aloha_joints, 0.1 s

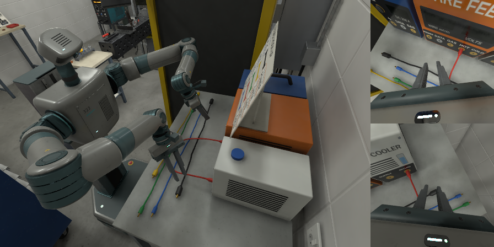R joints 116 24 -112 120 -98 85 -55, 586 -131 133, 40 -24 -88, -52 -86 0, 28. L joints 102 44 -94 125 73 -99 111, 587 247 134, 40 24 -88, 52 -86 0, 28. Torso joints 639. Base. Camera 781 -477 820, -29 65 -71, 93 35 -6
[1.772, 0.764, -1.642, 2.190, 1.269, -1.721, 1.933, 0.22, 2.027, 0.423, -1.951, 2.097, -1.715, 1.481, -0.957, 0.22, 0.639, 0.000, 0.000, 0.000]

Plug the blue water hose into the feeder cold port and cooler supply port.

[1.793, 0.790, -1.665, 2.209, 1.311, -1.797, 2.112, 0.22, 2.039, 0.430, -1.958, 2.115, -1.648, 1.549, -0.776, 0.22, 0.639, 0.000, 0.000, 0.000]
